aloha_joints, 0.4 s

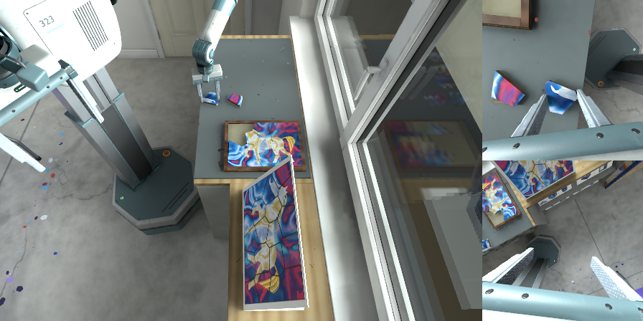R joints 130 50 -99 117 -57 98 -112, 458 -251 561, 0 0 -100, 0 -100 0, 128. L joints 47 71 -105 136 -144 66 39, 264 343 27, 0 0 -100, -65 -76 0, 65. Torso joints 935. Base. Camera 905 -302 1004, -29 40 -87, 81 58 0
[0.813, 1.234, -1.827, 2.378, -2.517, 1.159, 0.685, 0.51, 2.272, 0.874, -1.731, 2.051, -0.999, 1.705, -1.962, 1.00, 0.935, 0.000, 0.000, 0.000]

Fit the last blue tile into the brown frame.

[0.912, 1.225, -1.816, 2.413, -2.409, 1.216, 0.458, 0.43, 2.272, 0.874, -1.731, 2.050, -0.999, 1.705, -1.963, 1.00, 0.935, 0.000, 0.000, 0.000]
